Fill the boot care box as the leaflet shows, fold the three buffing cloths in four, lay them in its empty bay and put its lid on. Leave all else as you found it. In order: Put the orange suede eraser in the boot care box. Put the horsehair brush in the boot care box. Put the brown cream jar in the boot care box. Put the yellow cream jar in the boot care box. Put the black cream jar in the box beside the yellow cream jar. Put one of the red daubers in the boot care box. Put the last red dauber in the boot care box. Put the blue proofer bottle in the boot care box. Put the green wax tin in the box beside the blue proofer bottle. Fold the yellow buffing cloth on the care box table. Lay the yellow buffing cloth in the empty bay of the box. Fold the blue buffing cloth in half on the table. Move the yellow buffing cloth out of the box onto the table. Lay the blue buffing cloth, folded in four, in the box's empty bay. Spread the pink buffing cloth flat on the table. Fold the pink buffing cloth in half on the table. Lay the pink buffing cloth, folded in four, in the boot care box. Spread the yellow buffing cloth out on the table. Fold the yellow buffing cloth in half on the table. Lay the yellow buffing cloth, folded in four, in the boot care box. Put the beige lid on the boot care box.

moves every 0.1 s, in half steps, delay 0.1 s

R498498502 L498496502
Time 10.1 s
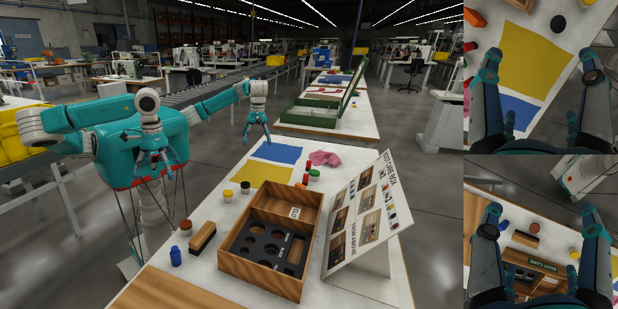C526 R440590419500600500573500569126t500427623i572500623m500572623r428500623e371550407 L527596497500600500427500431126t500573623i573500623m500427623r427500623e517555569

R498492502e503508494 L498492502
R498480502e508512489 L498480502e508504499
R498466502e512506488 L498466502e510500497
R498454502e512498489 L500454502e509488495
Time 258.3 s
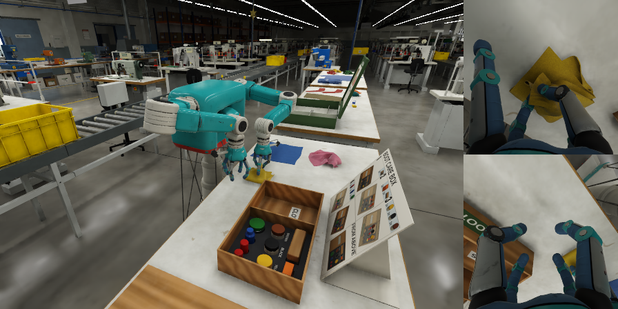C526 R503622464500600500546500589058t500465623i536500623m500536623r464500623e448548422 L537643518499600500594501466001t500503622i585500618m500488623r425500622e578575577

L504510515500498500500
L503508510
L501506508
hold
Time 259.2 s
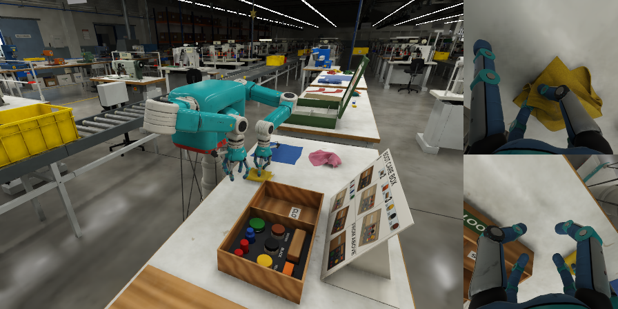C526 R503622464500600500546500589058t500465623i536500623m500536623r464500623e448548422 L538646520499600500594501467001t500503622i585500618m500488623r425500622e579576579

L500506500
L498506502
L498504502
hold
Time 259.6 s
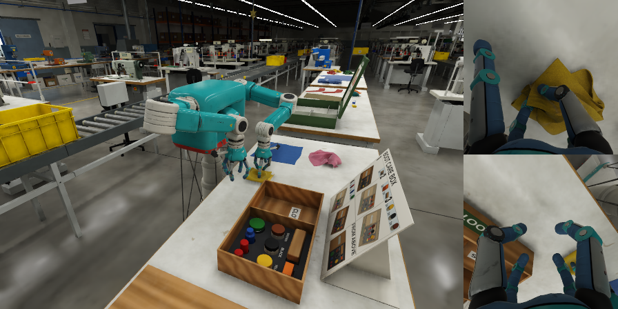C526 R503622464500600500546500589058t500465623i536500623m500536623r464500623e448548422 L539648520499600500594501467001t500503622i585500618m500488623r425500622e579577579

Lm500523485
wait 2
Lt500488491i501500499m500520487r498500499
Lt500502497i504500497m500507494r491500495
Lt500518501i507500495m500491500r483500490
Lt500523501i508500494m500485501
Lt500523502m500482503r489500493
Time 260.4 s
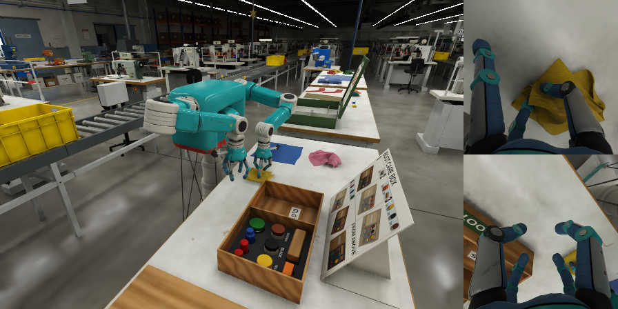C526 R503622464500600500546500589058t500465623i536500623m500536623r464500623e448548422 L539648520499600500594501467020t500516622i588500615m500483622r411500614e579578579

Lt500511501m500489502r493500494
Li503500497r495500496
Lt500499500
Lt500507500i504500497m500489500
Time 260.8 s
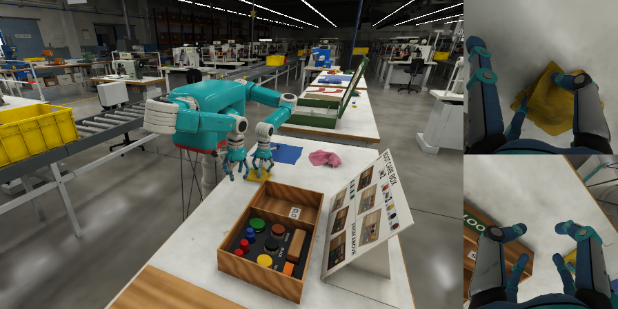C526 R503622464500600500546500589058t500465623i536500623m500536623r464500623e448548422 L539648520499600500594501467041t500528623i589500614m500474623r404500608e579578579

Lt500513500m500481500
Lm500480499
Li503500497m500483499
Li503500497
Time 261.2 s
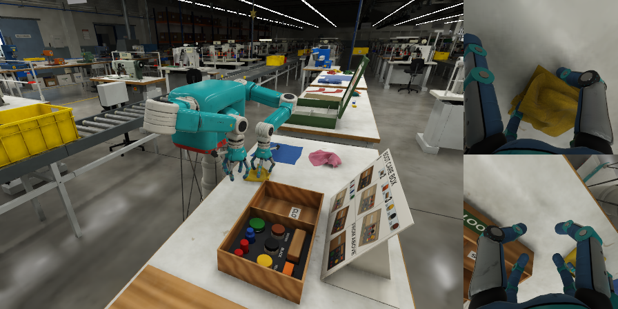C526 R503622464500600500546500589058t500465623i536500623m500536623r464500623e448548422 L539648520499600500594501467068t500539623i593500612m500458623r403500608e579578579

Li503500497m500495499
Lt500494499m500508500r501500501
Lt500487497i501500499m500521498r503500503
Lt500482495i498500501m500530495r506500505
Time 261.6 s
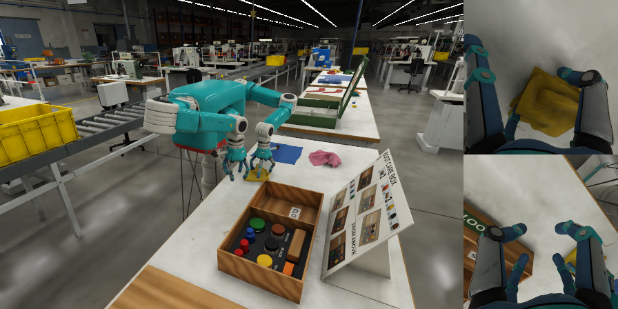C526 R503622464500600500546500589058t500465623i536500623m500536623r464500623e448548422 L539648520499600500594501467063t500535622i592500612m500458622r404500609e579578579

Lt500506501i502500498m500501501r499500499
Li503500497r498500498
Li505500496
hold
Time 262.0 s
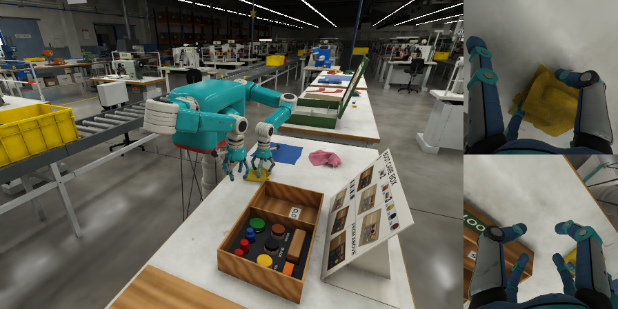C526 R503622464500600500546500589058t500465623i536500623m500536623r464500623e448548422 L539648520499600500594501467064t500539623i590500614m500462623r405500609e579578579

Lm500496500
L500492500i503500497
L500484502i503500497m500497500
L498476502i503500497m500499500
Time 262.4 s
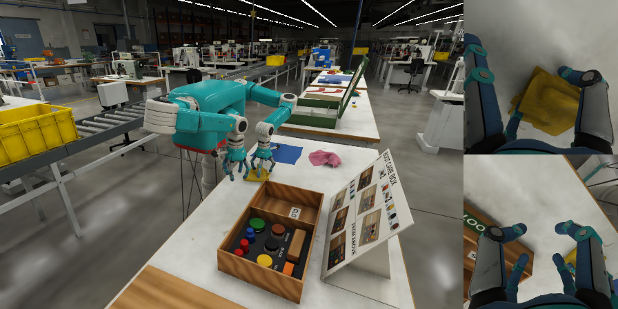C526 R503622464500600500546500589058t500465623i536500623m500536623r464500623e448548422 L539646520499600500594501467068t500541623i592500612m500459623r404500609e579577579

L498472500i502500498
L500468500i504500496m500501500
L502468502
L507466505
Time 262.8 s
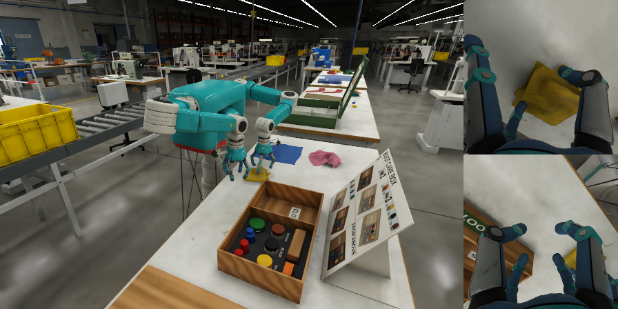C526 R503622464500600500546500589058t500465623i536500623m500536623r464500623e448548422 L539640520499600500594501467069t500541623i592500612m500459623r404500609e580573579

L511462506
L517456508
L520452513
L520452513
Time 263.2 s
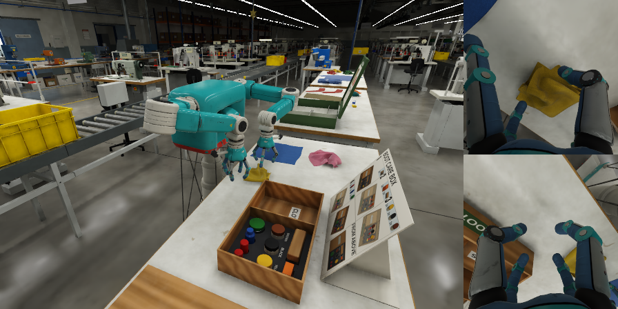C526 R503622464500600500546500589058t500465623i536500623m500536623r464500623e448548422 L542633521499600500594501467068t500541623i592500612m500459623r404500609e581570581

L519460511
L513470508
L509480505
L504488503
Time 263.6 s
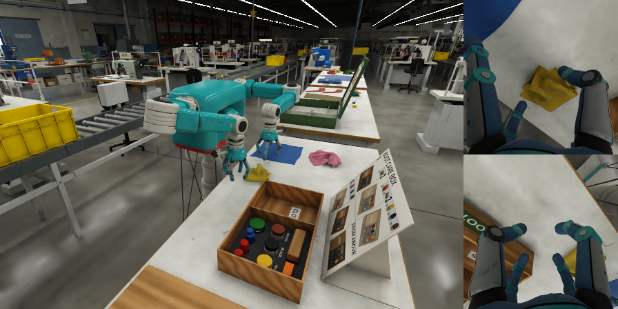C526 R503622464500600500546500589058t500465623i536500623m500536623r464500623e448548422 L546626523499600500594501467068t500541623i592500612m500459623r404500609e584565585

hold
hold
hold
R501498504498496500500t500505500i495500500m500495500r505500500 L503494506t500495500m500505500
R503498508498492500500 L507492511
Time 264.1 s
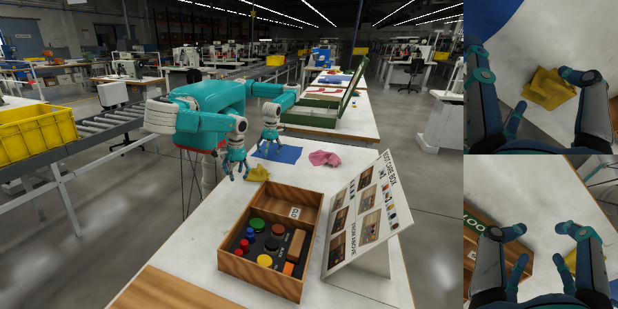C526 R503622464500600500546500589058t500465623i536500623m500536623r464500623e448548422 L546625524499600500594501467068t500541623i592500612m500459623r404500609e584564585

R506498515500488500500t500505500i495500500m500495500r505500500 L510488517t500495500m500505500
R509498519500484500500t500504499i494500499m500494499r506500499 L515484524t500494500m500505500
R515498524500480500500t500510497i485500496m500486496r515500496 L518478533500502498500m500505500
R518498529500476500500t500499500i499500500m500499500r501500500 L523476539t500497499m500504499
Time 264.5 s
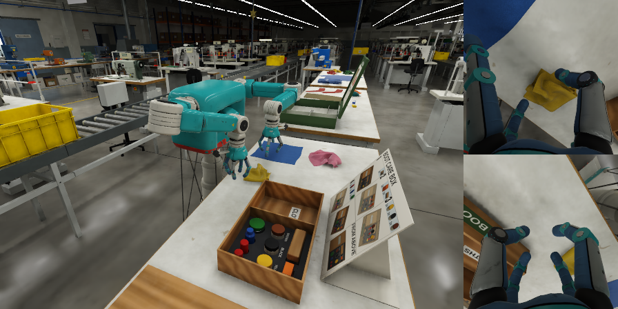C526 R505622467500600500538500593047t500470623i530500623m500530623r469500623e452549422 L548623527500600500594501467057t500535623i592500612m500464623r404500609e586563589

R520500533500472500500t500497501i503500501 L528472546500504500500t500491497i502500498m500513497r503500503
R519500535500468500500 L531470551t500500499i504500496m500501500r499500500
R521500535500468500500 L535470555500504500500t500502501m500499501
R521500535500468500500 L534474559500504500500
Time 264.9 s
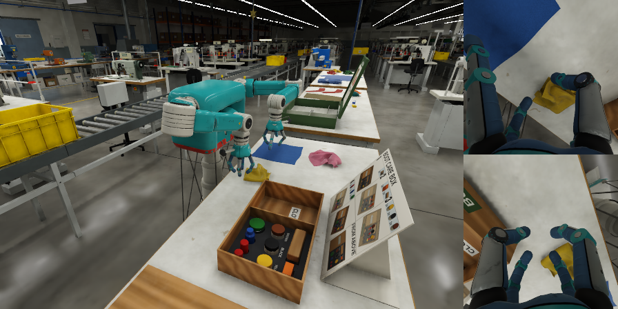C526 R510623474500600500514500599045t500470623i529500623m500529623r471500623e464551423 L556617538500600500593500464044t500529622i592500612m500472622r404500609e590558604

R519502535500468500500 L536480562500504500500t500502501
R520504533500470500500 L536486562500504500500
R520508533500472498500 L536492562500506500500
R522510533500474498500 L538494562500506500500
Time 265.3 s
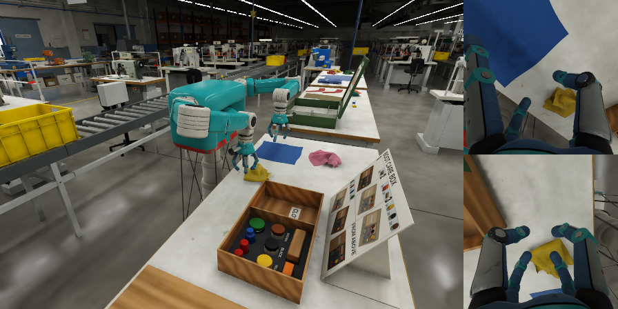C526 R515624481500600500491500600046t500470623i529500623m500529623r471500623e475553425 L564613551500600500592500461050t500532623i592500612m500469623r405500610e592556620

R523514538500476500500e550510517 L536494562500504500500
R525516540500476500500e555510524 L534496559502504498500
R525520540500478500500 L531496553502504498500
R525522540500478500500 L526494544500504500500
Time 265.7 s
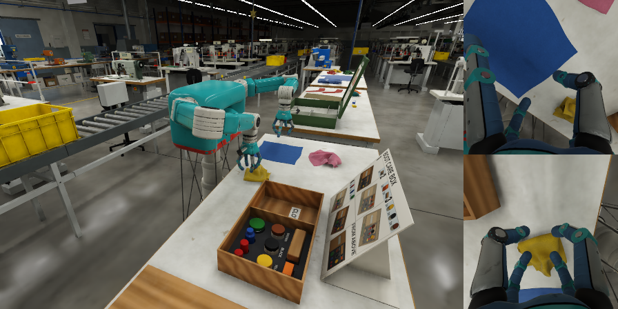C526 R520628489500600500473500596046t500470623i529500623m500529623r471500623e486556430 L572613564501600500591499458050t500532623i592500612m500469623r405500610e591556636

R521522535500480500500 L521496535500504500500e490490543
R518518529500484500500 L516496528
R511512520500488498500 L511496520500502500500
R506508513500492498500 L506498515
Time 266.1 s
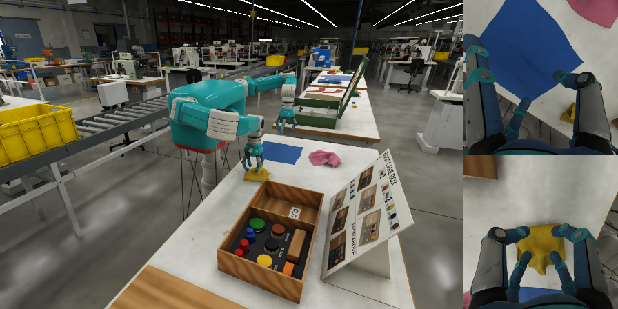C526 R525633496500600500460500592046t500470623i529500623m500529623r471500623e494559435 L577612571501600500590499456050t500532623i592500612m500469623r405500610e589554643

R503502508500496500500
hold
hold
hold
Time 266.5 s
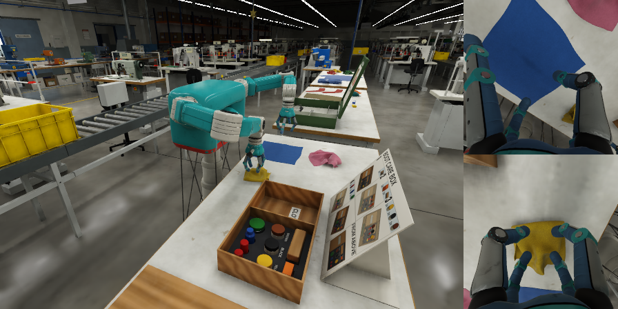C526 R526634497500600500457500590046t500470623i529500623m500529623r471500623e495560435 L577612572500600500589500455050t500532623i592500612m500469623r405500610e588554644

R500504500t500498500i502500500m500503500r497500500
R502516502500498500500
R501526504500496500500m500502500r498500500
R501532506500494498500
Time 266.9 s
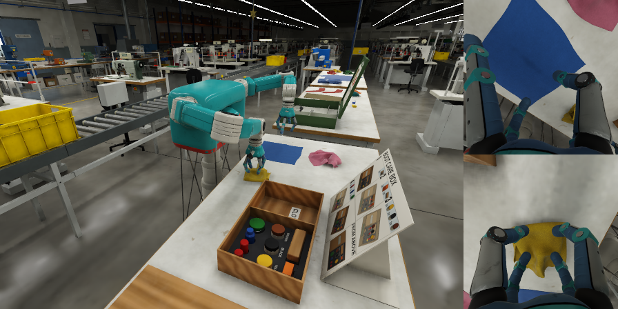C526 R526636497500600500457500590049t500468623i531500623m500531623r469500623e496561436 L577612572500600500589500455050t500532623i592500612m500469623r405500610e588554644

R501532506500494498500
R501526504500496500500
R502520502500498500500
R500514502
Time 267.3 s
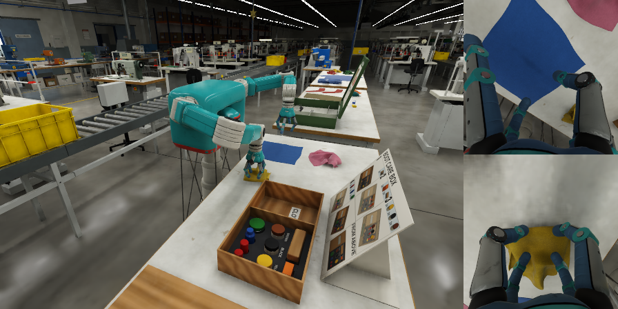C526 R527643498500600500453500588050t500468623i531500623m500531623r468500623e497566437 L577612572500600500589500455050t500532623i592500612m500469623r405500610e589554644

R498510500
R500510500
R500510500
R498510502
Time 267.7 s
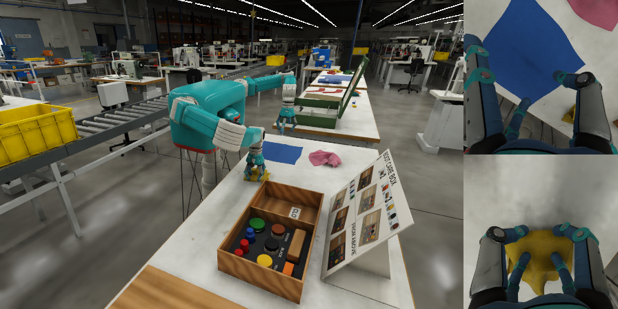C526 R527646498500600500453500588050t500468623i531500623m500531623r468500623e497569437 L577612572500600500589500455050t500532623i592500612m500469623r405500610e589554644

R498510502
R498508502
R500504500
hold
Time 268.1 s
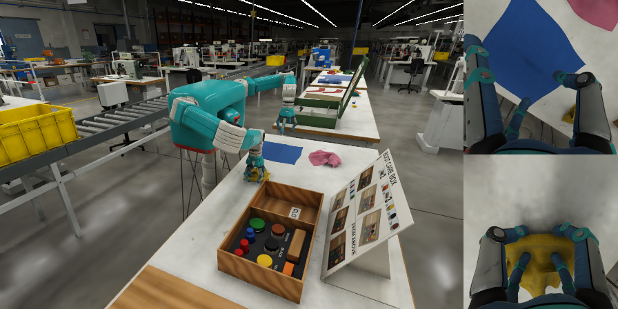C526 R527649498500600500453500588050t500468623i531500623m500531623r469500623e497570437 L577612572500600500589500455050t500532623i592500612m500469623r405500610e589554644

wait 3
Rt500505500i494500500m500495500r505500500
hold
Rt500505500m500495500r505500500
Rt500505500i494500500m500495500r505500500
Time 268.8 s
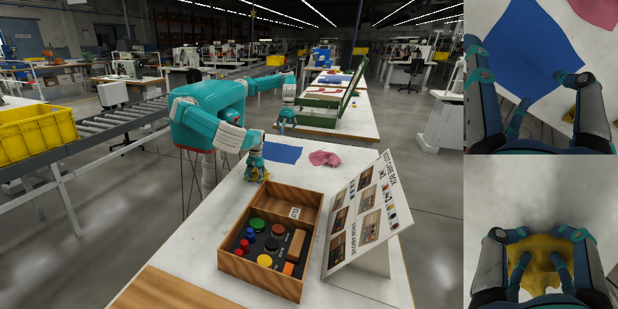C526 R527649498500600500453500588042t500472623i527500623m500528623r472500623e497570437 L577612572500600500589500455050t500532623i592500612m500469623r405500610e589554644

Rt500505500i494500500m500495500r505500500
Rt500505500i494500500m500495500r505500500
Rt500505500i494500500m500495500r505500500
Rt500505500i494500500m500495500r505500500
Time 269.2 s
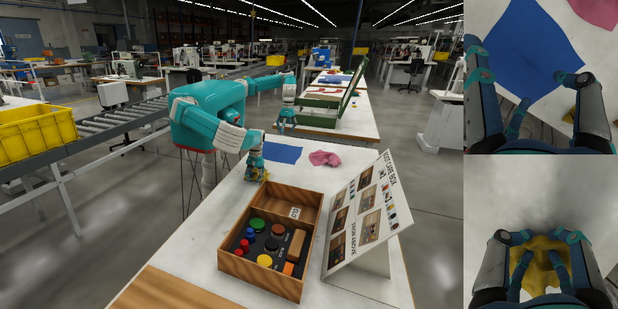C526 R527649498500600500453500588032t500478623i521500624m500523623r476500623e497570437 L577612572500600500589500455050t500532623i592500612m500469623r405500610e589554644

Rt500505500i494500500m500495500r506500500
Rt500505500i494500500m500494500r506500500
Rt500505500i493500500m500494500r506500500
Rt500505500i493500499m500494499r506500499
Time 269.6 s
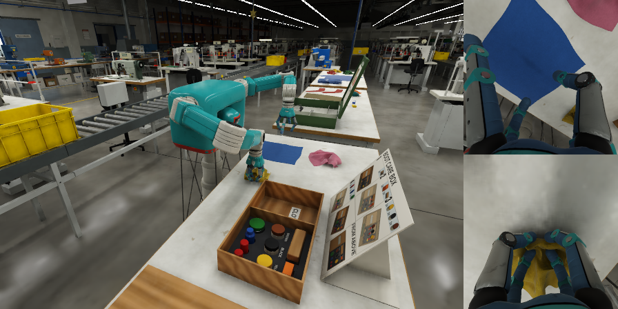C526 R527649498500600500453500588021t500484623i515500624m500518624r481500624e497570437 L577612572500600500589500455050t500532623i592500612m500469623r405500610e589554644

Rt500505500i493500499m500494499r507500499
Rt500505500i493500499m500494500
Rt500506500i493500499m500494500r506500500
Rt500506499i493500499m500493499r506500499
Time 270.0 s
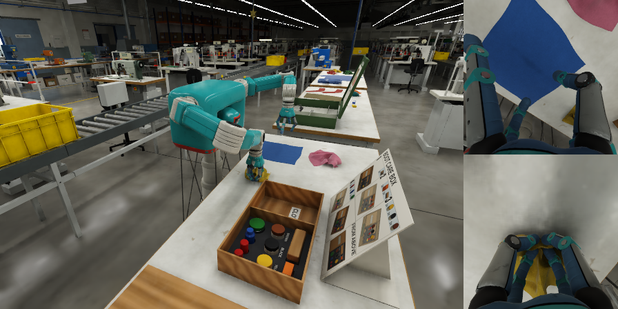C526 R527649498500600500453500588012t500489624i510500624m500514624r486500624e497570437 L577612572500600500589500455050t500532623i592500612m500469623r405500610e589554644

Rt500507499i491500501m500492499r507500499
Rt500507499i490500500m500496498r508500499
Rt500504498i489500498m500493497r505500498
Rt500509495i484500493m500485493r513500494
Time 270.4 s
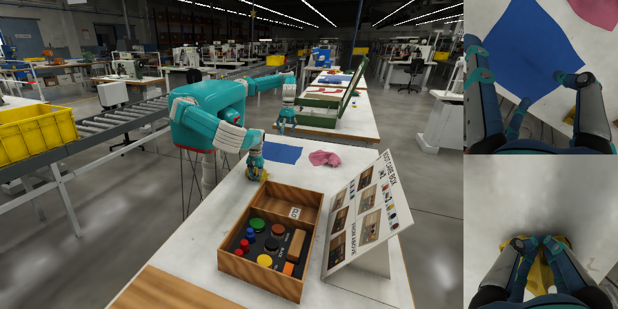C526 R527648498500600500453500588008t500492625i507500628m500514626r487500626e497570437 L577612572500600500589500455050t500532623i592500612m500469623r405500610e589554644

Rt500514492i477500488m500479489r519500489
Rt500516491i473500485m500475486r522500487
Rr522500487
hold
Rt500514492
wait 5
R500496502
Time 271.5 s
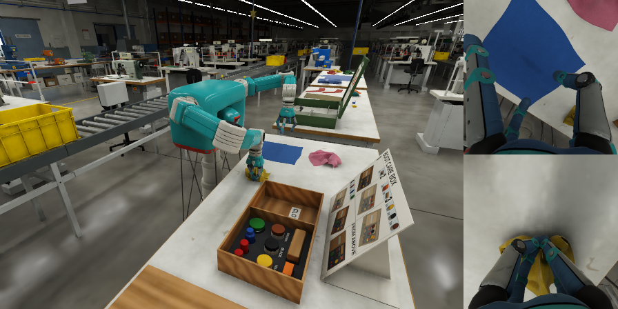C526 R527648498500600500453500588005t500494624i506500628m500513625r488500625e497570437 L577612572500600500589500455050t500532623i592500612m500469623r405500610e589554644

R499488504
R501480504m500476486
R501472506
R501464506
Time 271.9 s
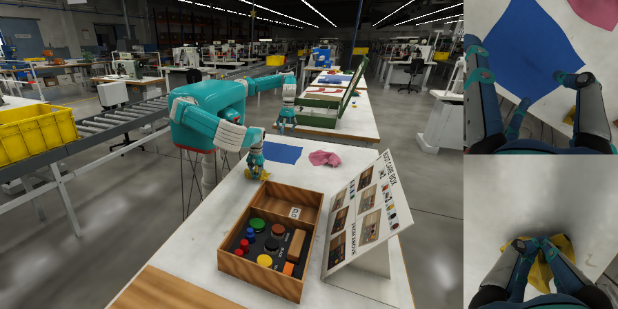C526 R527645499500600500453500588005t500494624i506500628m500513626r488500625e498569437 L577612572500600500589500455050t500532623i592500612m500469623r405500610e589554644

R501460506
R501458506
R501458508
R501456506
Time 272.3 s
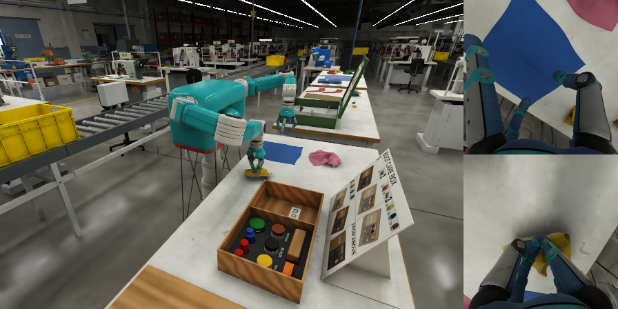C526 R528637500500600500453500588005t500494624i506500628m500513626r488500625e498564438 L577612572500600500589500455050t500532623i592500612m500469623r405500610e589554644

R501456504 L500498502
R501450504
R501444504
R502438502
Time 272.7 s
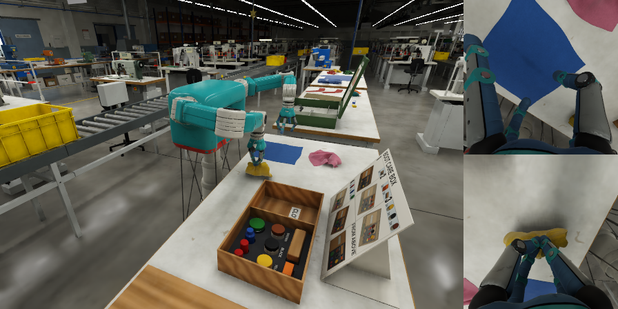C526 R528626501500600500453500588005t500494624i506500628m500513626r488500625e498556438 L578612572500600500589500455050t500532623i592500612m500469623r405500610e588554644

R500436498
R501436492500508500500
R504438488500516500500
R504442484500524502500
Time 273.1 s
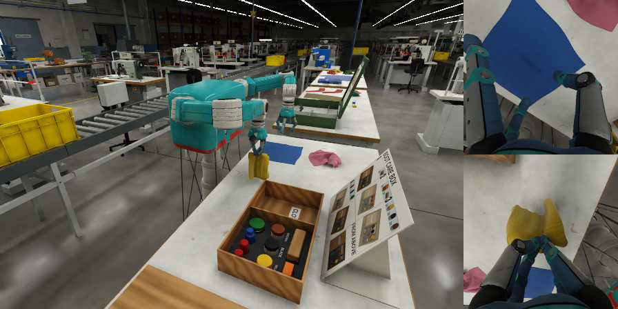C526 R529613500501600500459500591005t500494624i506500628m500513626r488500625e495548437 L578612572500600500589500455050t500532623i592500612m500469623r405500610e588554644

R502446482500528502500e479466493
R505450480500526500500e478466495
R502458482500522500500
R502466486500518500500
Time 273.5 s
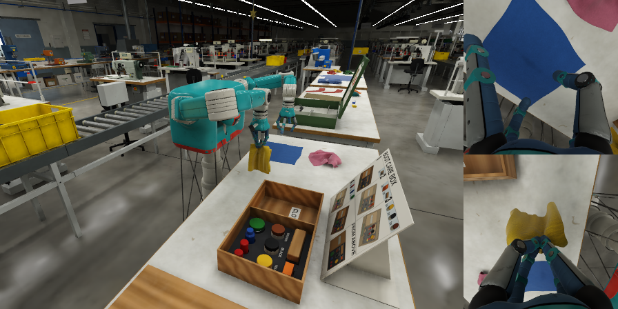C526 R530602496500600500477500597005t500494624i506500628m500513626r488500625e491542436 L578612572500600500589500455050t500532623i592500612m500469623r405500610e588554644

R501472490500514500500
R501478492500510500500
R501486494500508500500
R500492498
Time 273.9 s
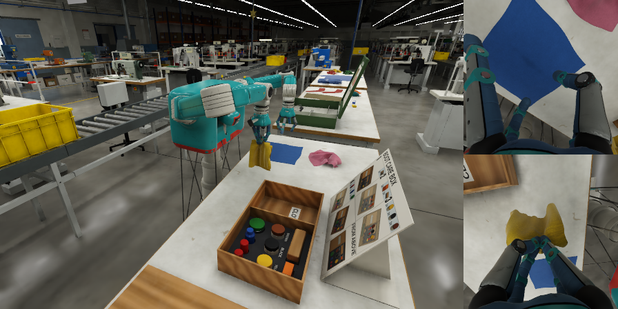C526 R531598494500600500485500599005t500494624i506500628m500513626r488500625e489540435 L578612572500600500589500455050t500532623i592500612m500469623r405500610e588554644

hold
hold
hold
hold
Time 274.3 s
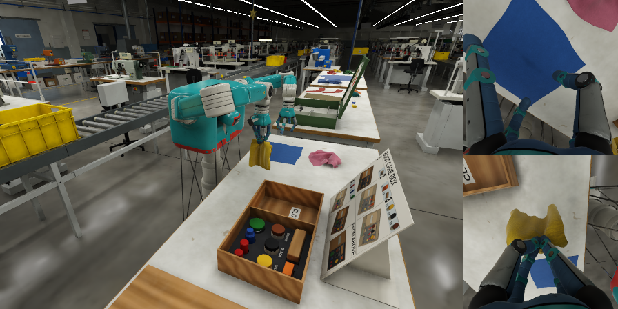C526 R531598494500600500486500599005t500494624i506500628m500513626r488500625e489539435 L578612572500600500589500455050t500532623i592500612m500469623r405500610e588554644

hold
hold
hold
hold
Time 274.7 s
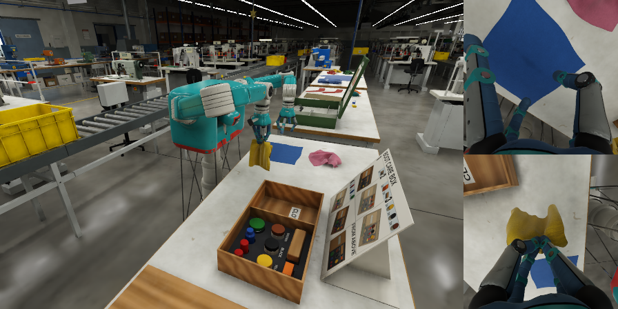C526 R531598494500600500486500599005t500494624i506500628m500513626r488500625e489539435 L578612572500600500589500455050t500532623i592500612m500469623r405500610e588554644

hold
R500492498500504500500
R501486494500506500500
R503478490500508500500
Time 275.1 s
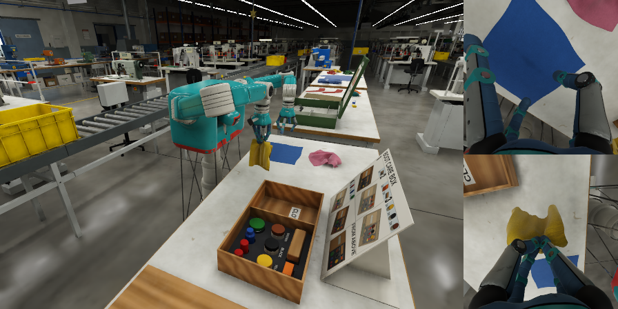C526 R531597493500600500488500599005t500494624i506500628m500513626r488500625e488539435 L578612572500600500589500455050t500532623i592500612m500469623r405500610e588554644

R504474486500512500500
R507468481500516500500
R510466473500518500500
R513472467500522500500
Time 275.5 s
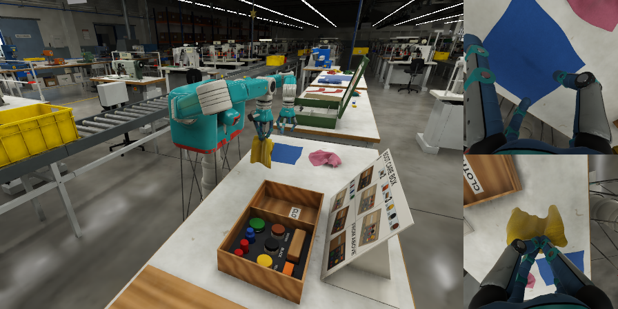C526 R533591489500600500499500600005t500494624i505500628m500513626r488500625e485537435 L578612572500600500589500455050t500532623i592500612m500469623r405500610e588554644

R517480462500526500500
R520486456500530500500
R521490450498534500500
R521496448498534500500
